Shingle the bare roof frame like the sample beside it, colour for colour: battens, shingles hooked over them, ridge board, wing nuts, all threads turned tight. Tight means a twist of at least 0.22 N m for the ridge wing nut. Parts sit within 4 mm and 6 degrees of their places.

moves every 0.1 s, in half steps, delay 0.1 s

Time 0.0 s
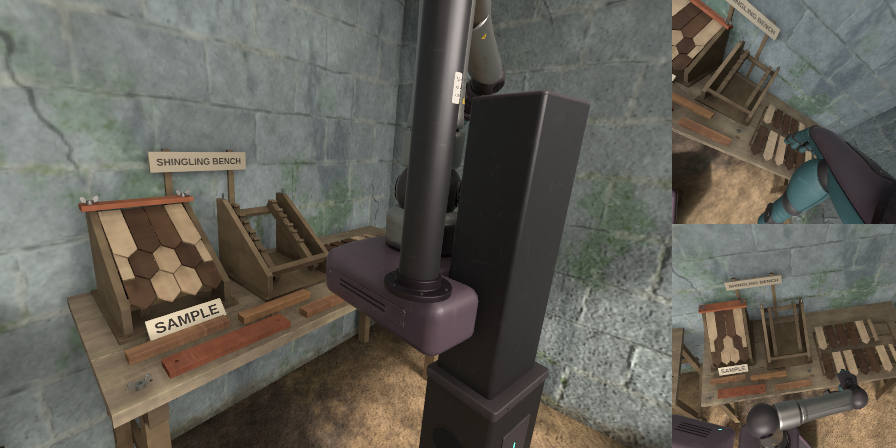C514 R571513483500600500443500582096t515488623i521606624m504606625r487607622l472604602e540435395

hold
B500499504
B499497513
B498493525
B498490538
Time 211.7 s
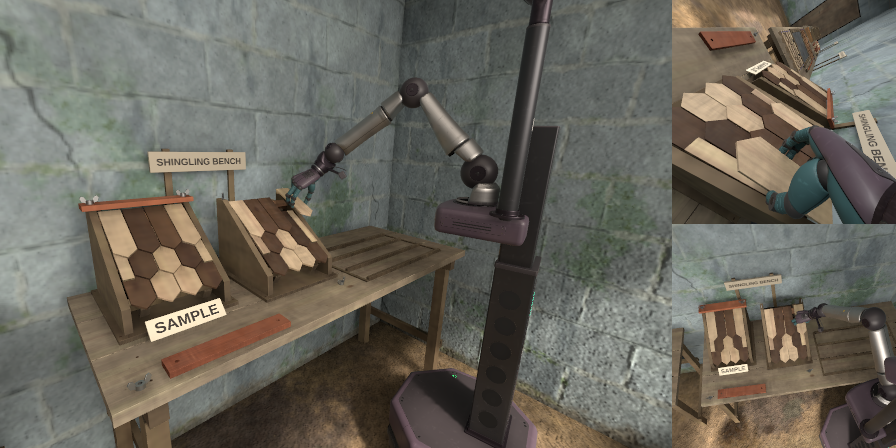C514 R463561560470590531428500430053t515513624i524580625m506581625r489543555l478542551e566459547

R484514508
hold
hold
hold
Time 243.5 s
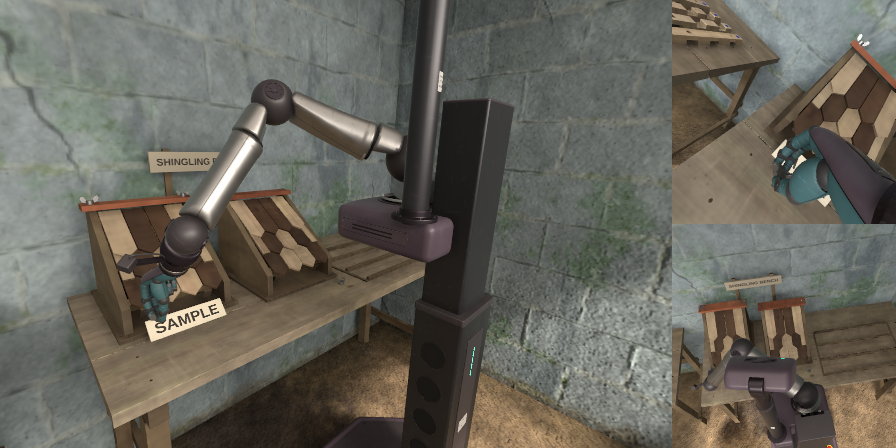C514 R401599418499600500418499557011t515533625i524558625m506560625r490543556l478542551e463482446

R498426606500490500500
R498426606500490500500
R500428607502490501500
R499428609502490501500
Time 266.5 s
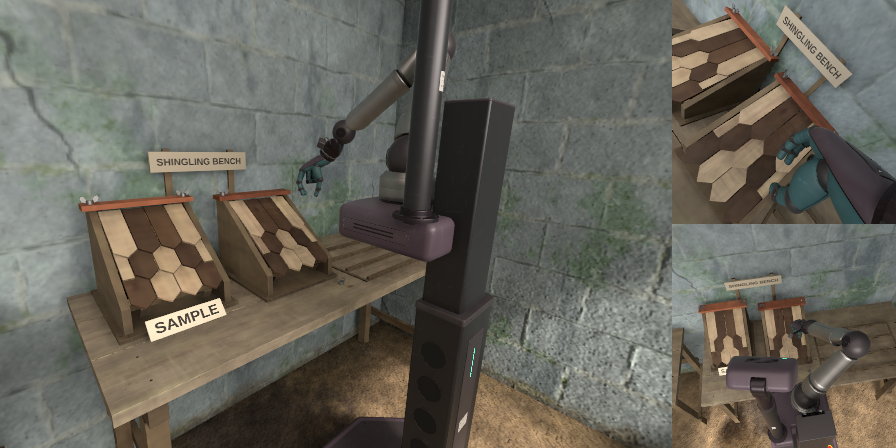C514 R483549530499600500411500546034t515522624i523571625m507571625r490540566l478539560e565436493

R580596477500510500500
R572598481500510500500e415506534
R564606485501512498500e423532567
R560614487501512498500
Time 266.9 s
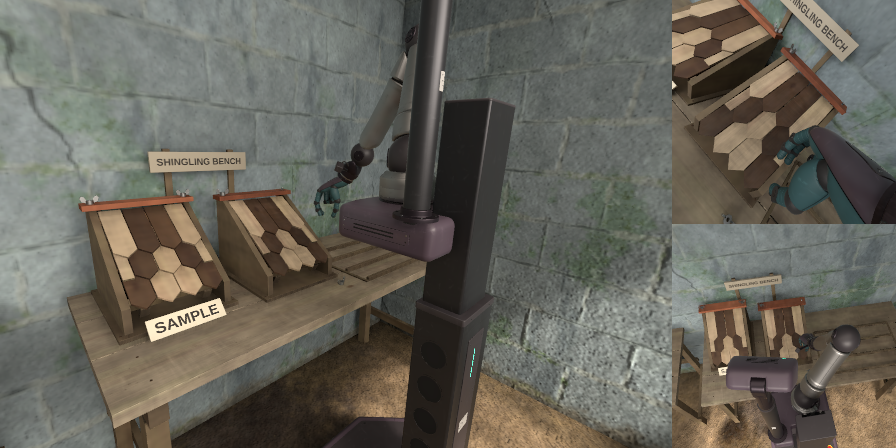C514 R495565526499600499414499551034t515522624i523571625m507571625r490540566l478539560e555435495

R553620489501512498500
R546624492501512498500
R536626492501512498500
R528628493501510498500
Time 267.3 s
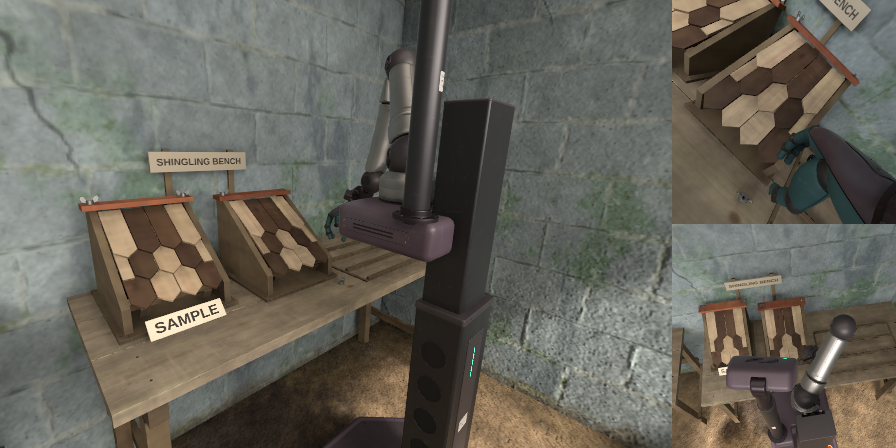C514 R504586524499600499418499557034t515522624i523571625m507571625r490540566l478539560e546449514

R520622493
R514612495501504498500
R508588496
R504562495
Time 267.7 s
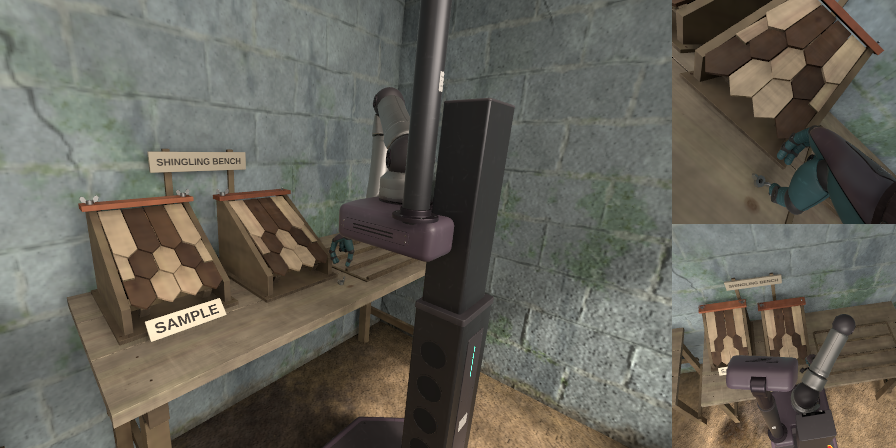C514 R508609524499600500421500561034t515522624i523571625m507571625r490540566l478539560e541473531

R502534497
R501514498
hold
hold
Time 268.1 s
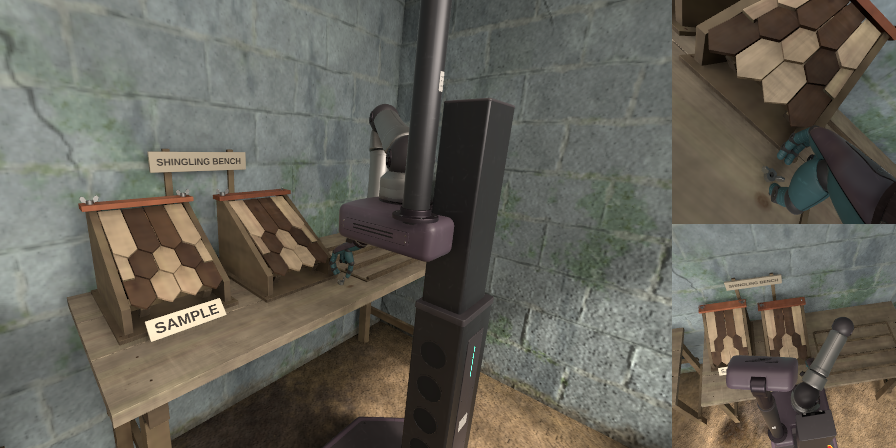C514 R509617523500600500421500561034t515522624i523571625m507571625r490540566l478539560e539482535

hold
hold
R498500499
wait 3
R500502497
R500506497
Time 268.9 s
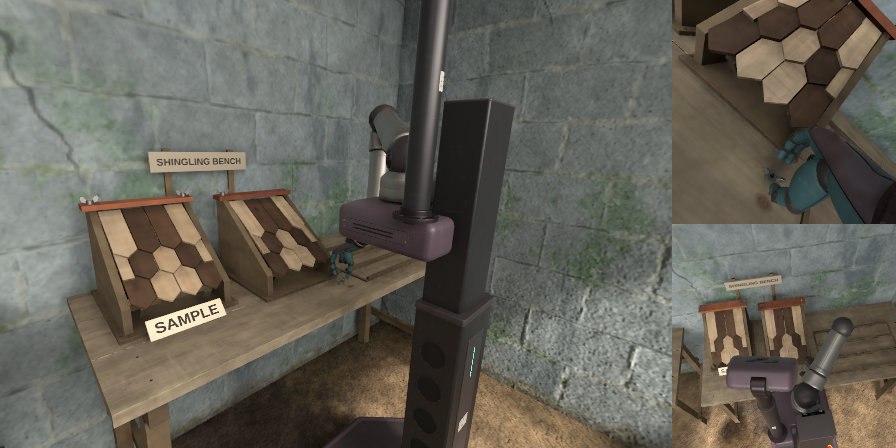C514 R508617523500600500421500561034t515522624i523571625m507571625r490540566l478539560e539482535

R501516498
R503522500
R502528501
R501526498
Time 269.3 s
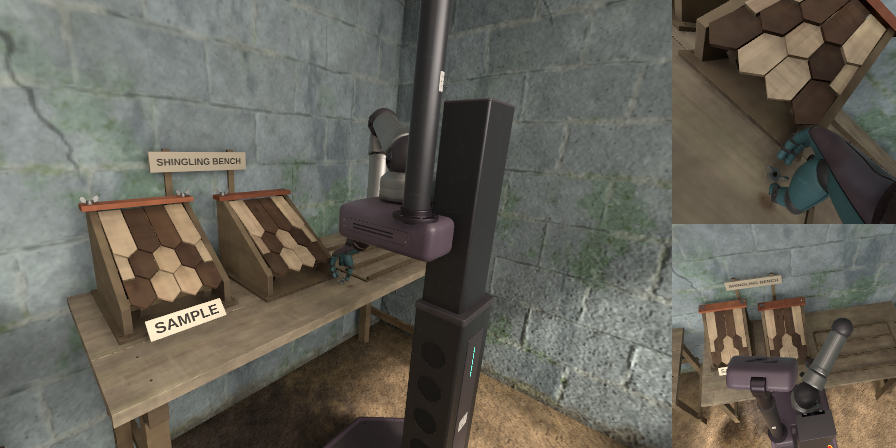C514 R509621523500600500421500561034t515522624i523571625m507571625r490540566l478539560e539487536

R501522498
R501514498
hold
R501502498
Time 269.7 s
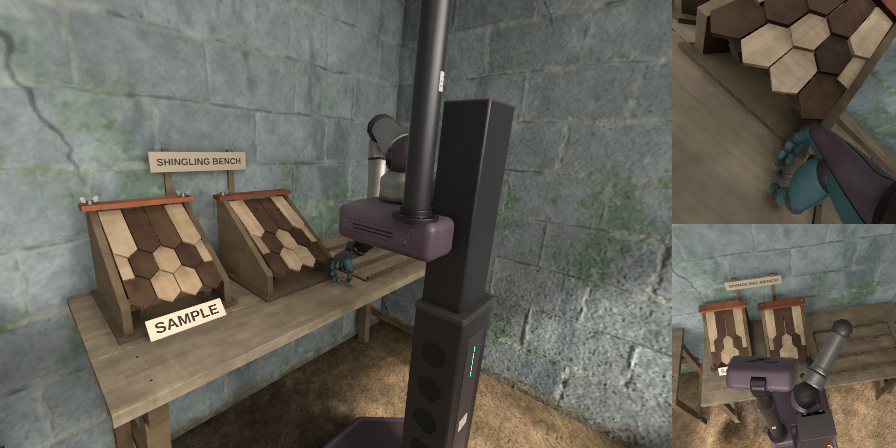C514 R509624523500600500421500561034t515522624i523571625m507571625r490540566l478539560e538490537

hold
Rt500505500i500496500m500496500
R501500498
Rm500496500
Rt500504500i500496500m500496500
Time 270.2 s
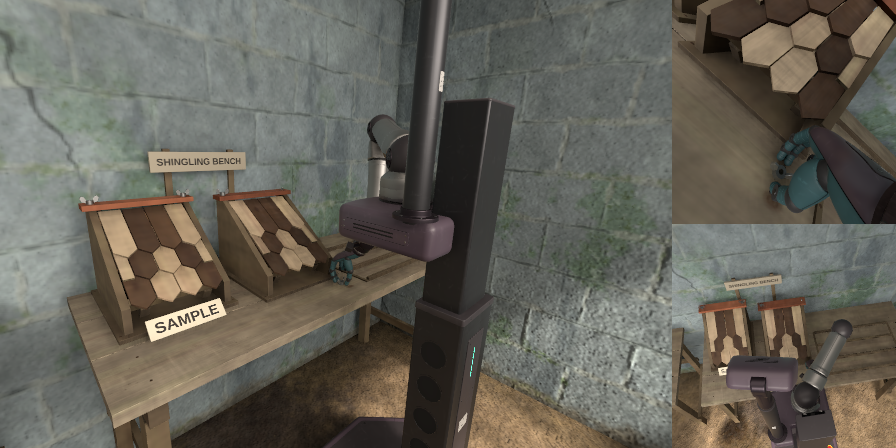C514 R509625523500600500421500561027t515526624i523568625m507568625r490540566l478539560e538490537

R500500500m500496500
Rt500503500i500496500m500496500
R500500500500498500500t500504500i500496500m500495500
Ri500496500m500495500
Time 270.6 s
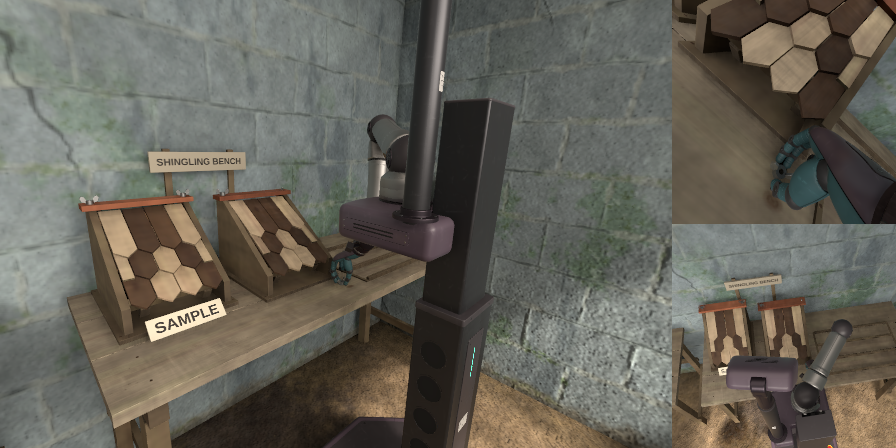C514 R509625523500600500421500561021t515528624i523565625m507564625r490540566l478539560e538490537

Rt500504500i500496500m500495500
Rt500505500i500496500m500495500
Rt499500500i500496500m500501500
Ri500496500
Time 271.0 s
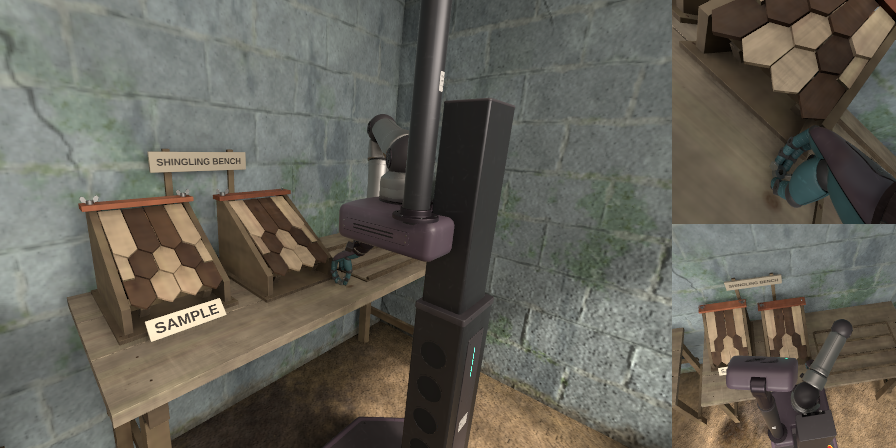C514 R509624524500600500421500561014t516530625i523560625m507559626r490540566l478539560e538490537

Rt500506499i500499500m499497499
Rt501513497i499497499m499493498r500500498l501500498
Rt501519494i499495497m499490496r500500497
Rt501519494i499493497l501500497
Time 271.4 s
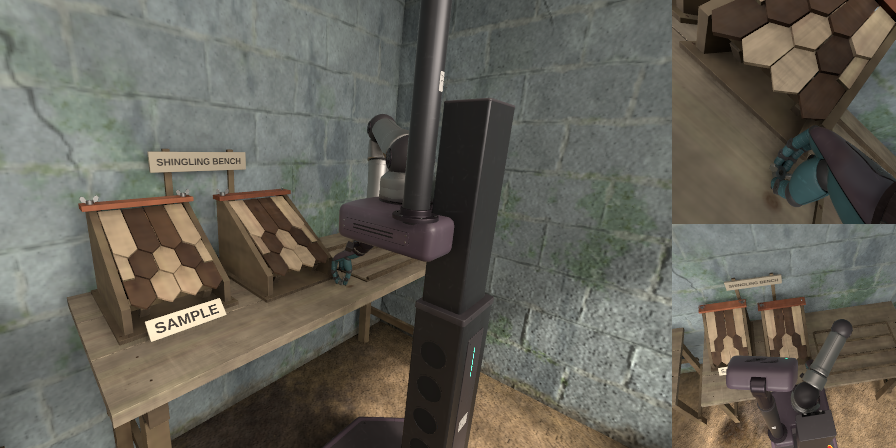C514 R509625523500600500421500561013t515531625i523558625m506559626r490540566l478539560e538490537

Rt501519494i499493497m500490496r500500497l501500497
R501502498t501516495i499494498m500491496r500500497
Rt501518494i499493498m500490496r500500497l501500498
Rm499490496r500500497l500500498
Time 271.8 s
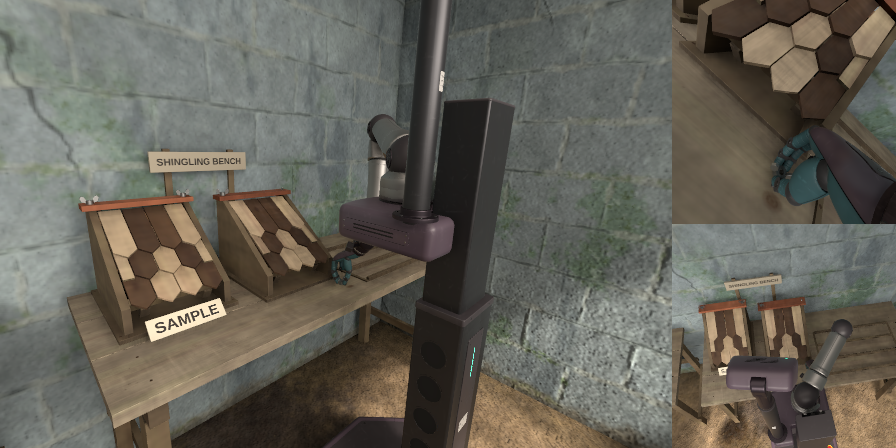C514 R509625524500600500421500561011t516533624i524558625m507559625r490540562l479539556e538490537

R501500498l500500498
Rr500501497l500500498
hold
Rl500501498
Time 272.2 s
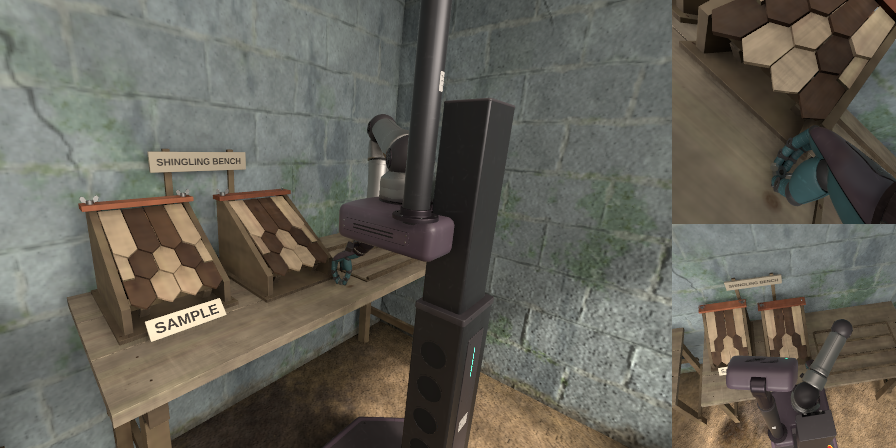C514 R509625524500600500421500561011t516533624i524558625m506559626r491541558l479539553e538490537

hold
Rr499501499
R501494498
R501480498r499501499l500501499
R498454499t500515495i498494498r500501499
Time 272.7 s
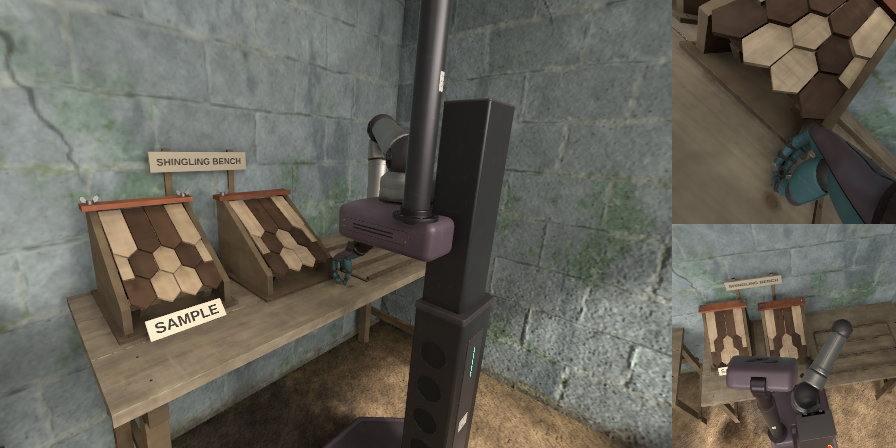C514 R509624524500600500421500561011t516533624i524558625m506559626r490541557l479540552e538490537

R498426499t500512496i499496498m500492496
R496400502500498500500r500501499l500501500
R494384505500496500500e521370441
R490376510500494500500i499496499m499492497e529360424
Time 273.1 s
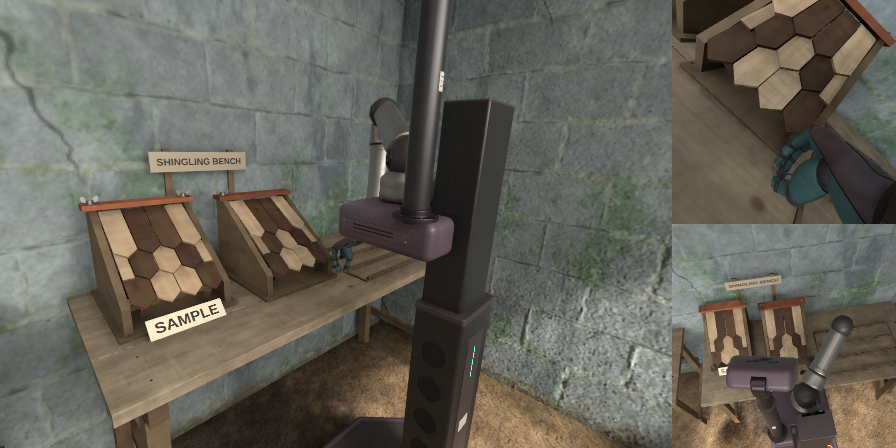C514 R508608524500600500420500560011t516532624i524558624m507559625r490543556l478542551e540471530

R488374513500492500500t500514496
R481374518500490500500t500516495i499495498m499491496
R478376523500488500500t501517495i499493498m499490496
R471380529500488500500t501518494m499489495
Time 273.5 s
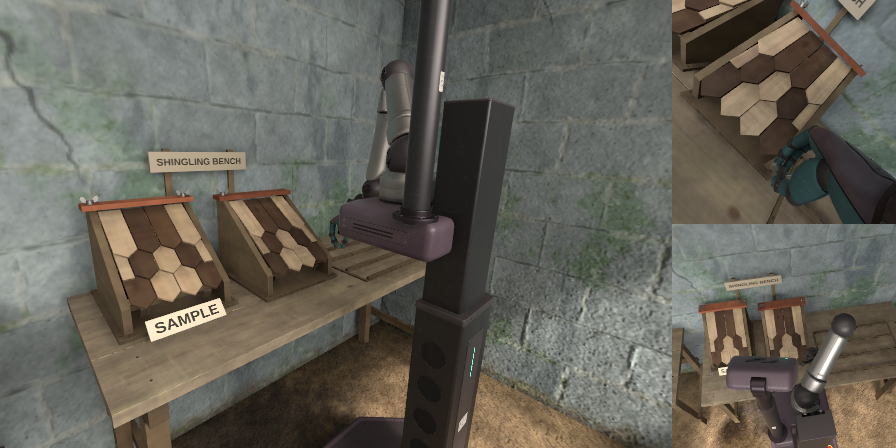C514 R505588527500600500417500556011t516532624i524558625m506559626r490543556l478542551e545452518

R467382535500488500500
R467394538500490500500m500489495
R469412539500492500500
R469424539500492500500
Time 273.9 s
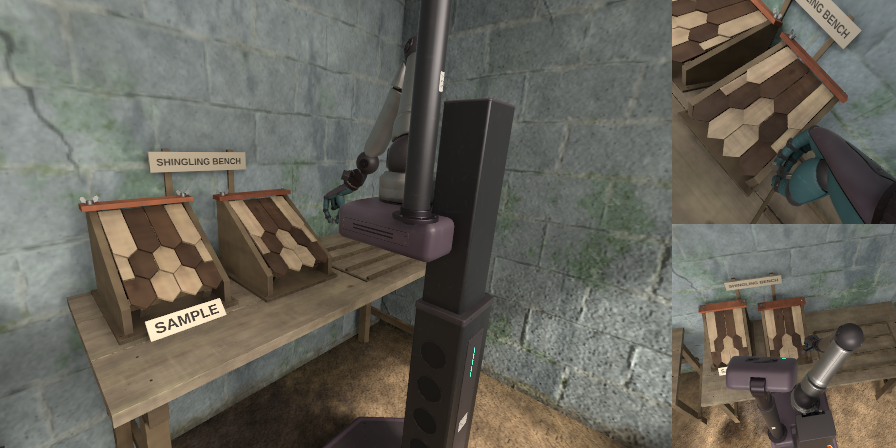C514 R499567533500600500413500550010t516533624i524557625m506559626r490543556l478542551e558439500

R460424547502492501500
R451414556502490501500t500515496i498495498m499490496
R441412563502490501500t500512496i498496498m500491496
R431416569502488501500t500513496
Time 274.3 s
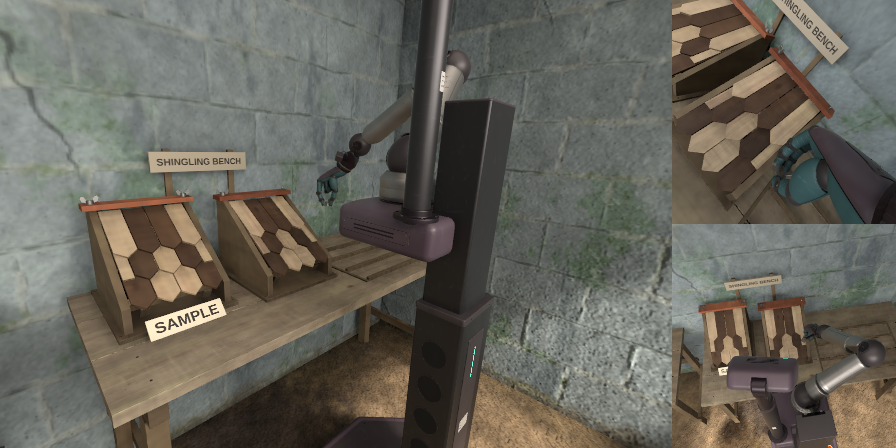C514 R492553542501600500411500545011t516532625i524557625m506559626r490543556l478542551e581448502

R425426574500488500500t500515495i499495498m500490495
R421436579500488500500t501517494i499494498
R420448580500488500500t501516495i499495498
R418456583502488501500t500514496i499496499m499491496
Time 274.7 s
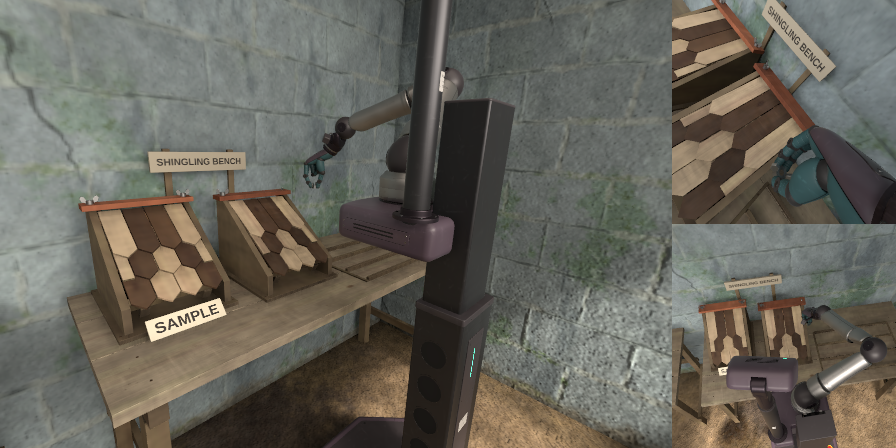C514 R478540556501600500408501539011t516532624i523558625m507559626r490543556l478542551e581458512

R417466585502488501500t500515496i499495499e433556570
R414474588502490501500t501517495i499494498m499490495e421560569
R413484590502490501500t501518494m499489495e411562563
R415494591502492501500e401562556
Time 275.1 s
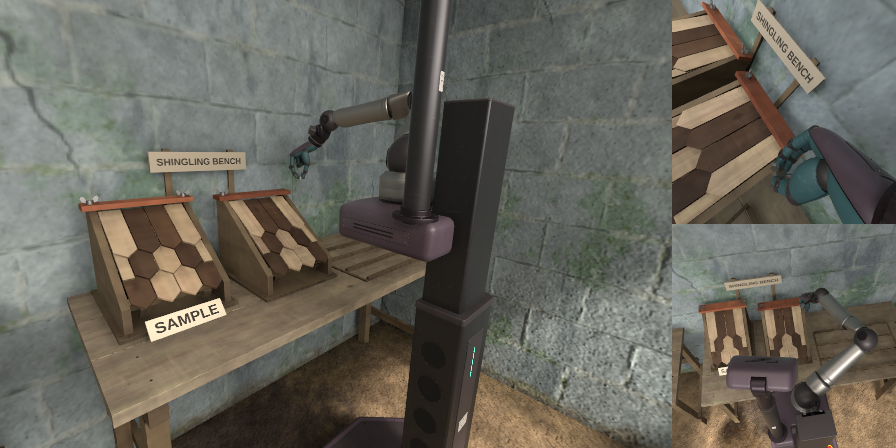C514 R463535573500600500405500532011t516532625i523557625m507559626r490543556l478542551e569467524

R418506586502494501500e397564548
R423520580502496501500e396564540
R438528563503498500500e412556527
R461530543
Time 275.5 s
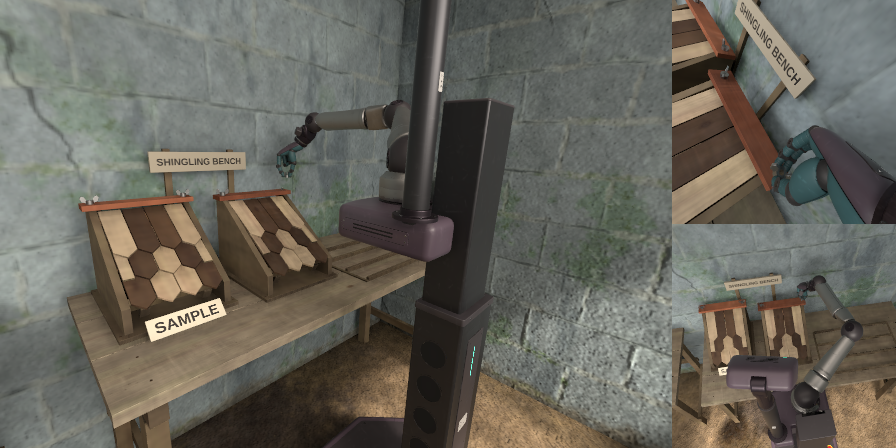C514 R447538590500600500404500528011t516532625i523558625m507559626r490543556l478542551e547482535

R482522521
Rt500515495i499495498m499490495
R500502500t500512496i500496499m499491496
hold
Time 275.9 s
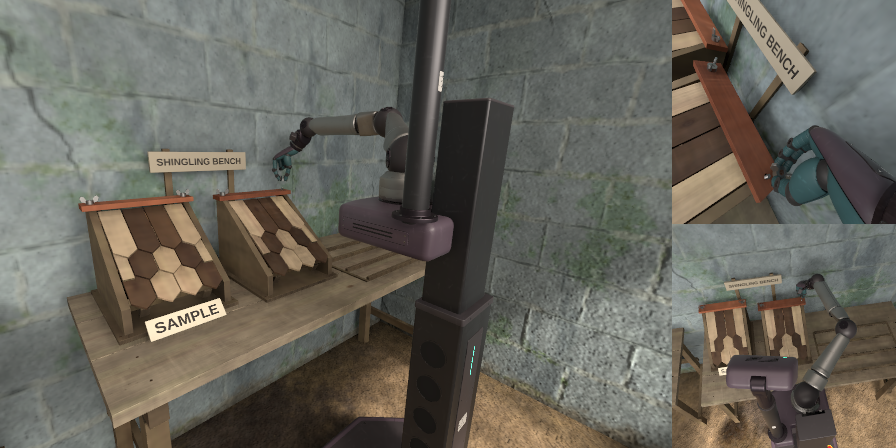C514 R444541593501600501404500528011t516532625i523558625m506559625r490543556l478542551e543484536

hold
R500504497
R500510497
R501522496503500500500
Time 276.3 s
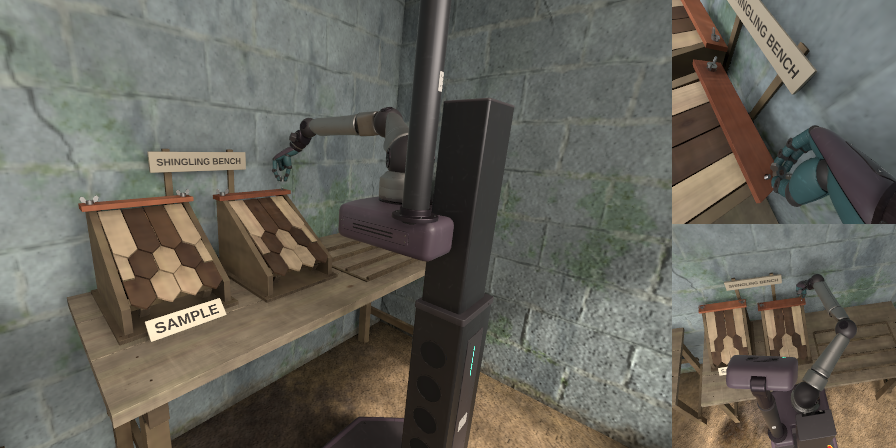C514 R444541593500600501404500528011t516532624i524557625m506559626r490543556l478542551e543485536

R501528496
R501530496503500500500
R500524497503500500500
R500518497503506500500
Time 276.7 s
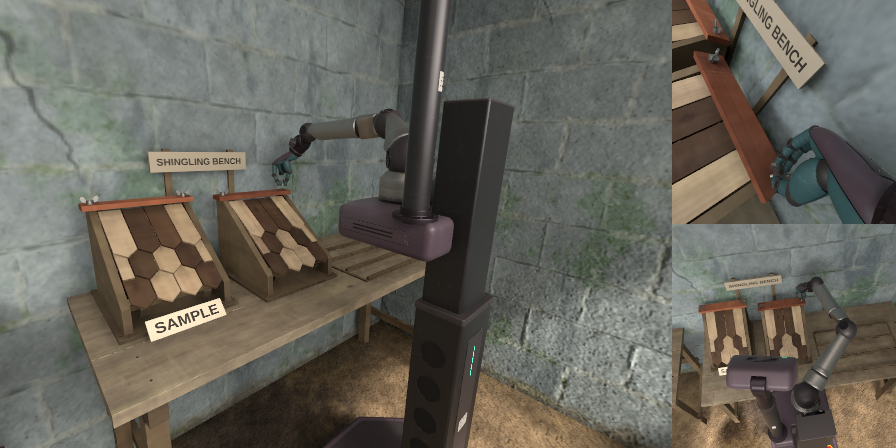C514 R444546592501600503404500528011t516532624i524557625m506559626r490543556l478542551e544486536

R500512497502514501500
R501506498500526500500
R501502498500534500500
R501500498500540500500
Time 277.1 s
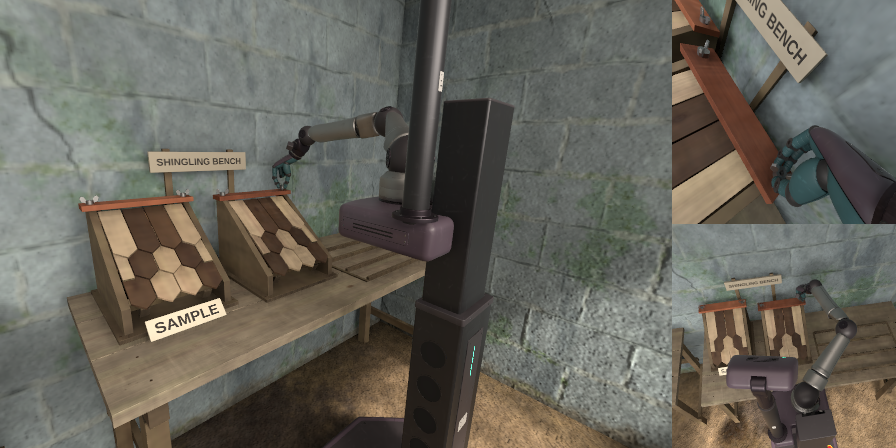C514 R444549592501600503407500538011t515532624i524557625m506559625r490543556l478542551e544484536

R500500497500542500500e479454482
R501500498500534500500
R501500498500526500500t501514496m500490495
hold
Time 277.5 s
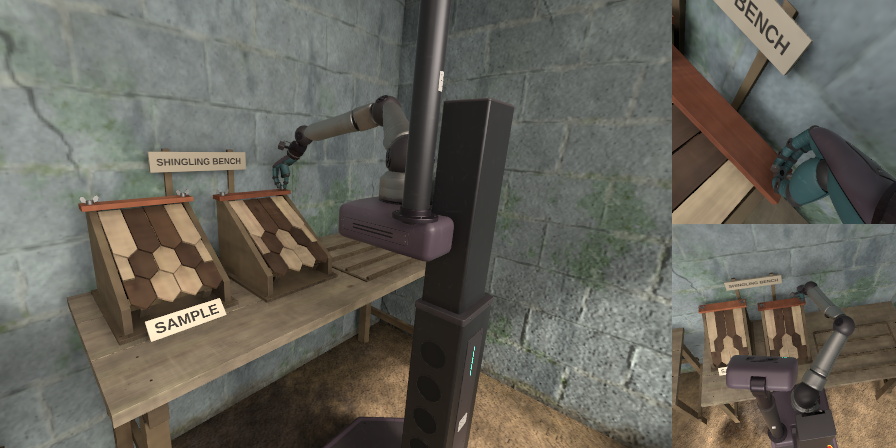C514 R444549592502600503419500558011t514532624i524557625m506559626r490543556l478542551e541476533

Rt502516496m500489495
Rt502516495i499496498
Rt503518494i499495498m499488494
hold
Ri499496499m499492496
Rt502512497i500503501m499491496
Rt501494502i500518504m498485484r500500501
Rt500474503i496535503m498480465r500498503l500499501
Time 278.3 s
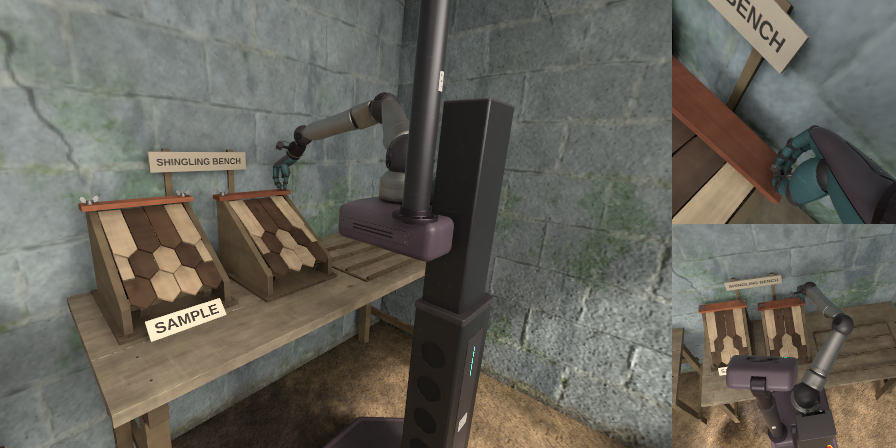C514 R444549592502600503421500561011t515532624i524557625m507560625r490543556l478542551e540474532

Rt499465501i493541499m498485456r500499505l501498505
Rt500463497i493531496m500487458r500498508
Rt500475495i494517495m501496478
Rt500487497m501500492r500499505l500500502
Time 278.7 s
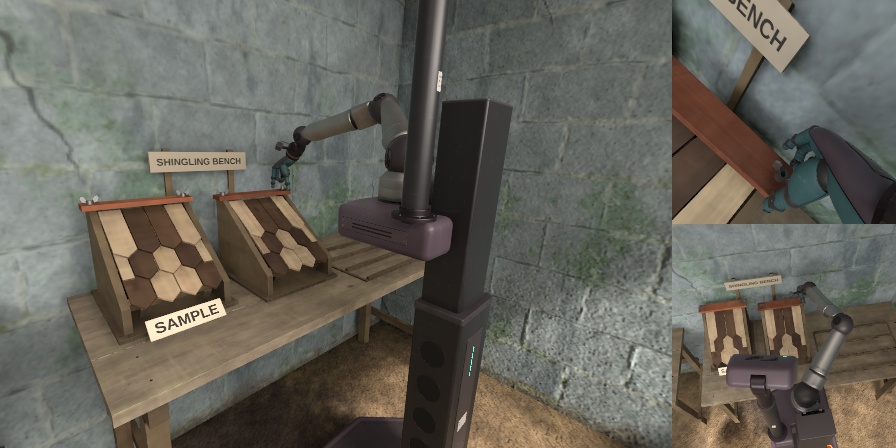C514 R444549592502600503421500561062t515495625i517601625m505544580r490541562l479540555e540474531

Rt500496499m501500496l500500502
Rt501507501i500495501l500499503
R501498498500496500500t500516501i500488501
R503496500500492500500t500513501i500488501
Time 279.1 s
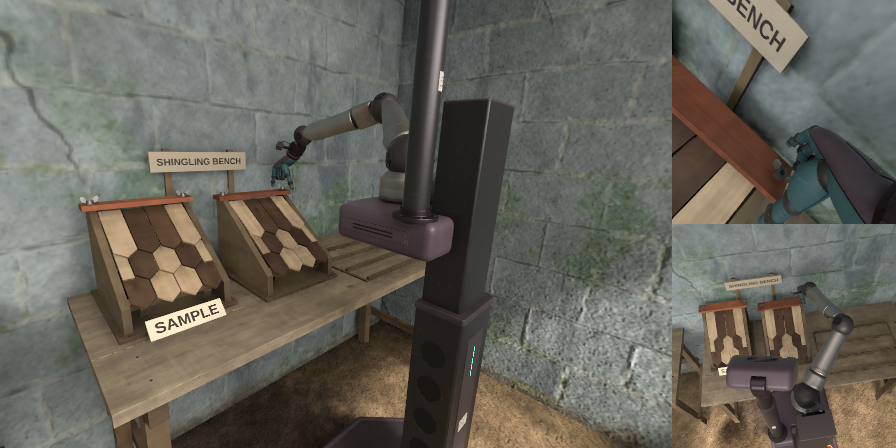C514 R444549592502600503421500561066t515491624i515600626m506544574r490540566l478539558e540474532

R504496501500486500500t500510500
R504496501500480500500i500492499
R504496501499476502500t500502498i500490500
R504494501499474502500t500510500i500489500
